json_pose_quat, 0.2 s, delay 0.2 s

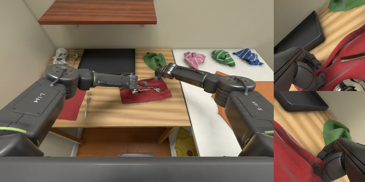R 641 -146 861, 1 0 -100, 97 26 1, 4, tips 14 37 100, 17 51 103, 3 56 104, -11 57 103, -23 58 92. L 573 42 861, 1 0 -100, -97 -26 -1, 8, tips 14 -36 100, 17 -54 103, 3 -59 104, -10 -59 102, -23 -61 92. Base. Head 0 57. Camera 123 0 1503, 54 0 -84, 0 -100 0
{"right": {"position": [0.641, -0.146, 0.861], "rotation": [0.002, 0.610, 0.792, 0.003], "gripper": 0.004, "thumb": [0.014, 0.037, 0.100], "index": [0.017, 0.051, 0.103], "middle": [0.003, 0.056, 0.104], "ring": [-0.011, 0.057, 0.103], "little": [-0.023, 0.058, 0.092]}, "left": {"position": [0.573, 0.042, 0.861], "rotation": [0.003, -0.793, 0.609, -0.003], "gripper": 0.008, "thumb": [0.014, -0.036, 0.100], "index": [0.017, -0.054, 0.103], "middle": [0.003, -0.059, 0.104], "ring": [-0.010, -0.059, 0.102], "little": [-0.023, -0.061, 0.092]}, "base": [0.000, 0.000, 0.000], "head": [-0.001, 0.999]}

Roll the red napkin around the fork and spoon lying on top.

{"right": {"position": [0.640, -0.146, 0.861], "gripper": 0.033, "thumb": [0.013, 0.016, 0.105], "index": [0.017, 0.064, 0.106], "middle": [0.003, 0.062, 0.106], "ring": [-0.011, 0.061, 0.103], "little": [-0.023, 0.063, 0.092]}, "left": {"position": [0.573, 0.042, 0.860], "rotation": [0.002, -0.793, 0.609, -0.002], "gripper": 0.036, "thumb": [0.012, -0.015, 0.105], "index": [0.018, -0.064, 0.106], "middle": [0.003, -0.060, 0.105], "ring": [-0.010, -0.061, 0.102], "little": [-0.023, -0.063, 0.092]}}
